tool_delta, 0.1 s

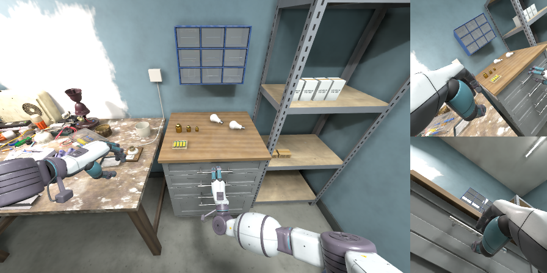R 55 689 565, -4 14 99, -2 -99 14, 36, tips 21 30 153, 29 87 155, 5 86 154. L -321 420 380, 12 91 40, -26 41 -87, 36, tips 22 -30 153, 30 -86 154, 6 -87 154. Base. Head 0 37. Camera 1403, 0 60 80, 100 0 0

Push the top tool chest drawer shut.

R500497481500500500509t500495500i500504500m500503500 L500500500500500500501t500500500i500500500m500499500 B500500500
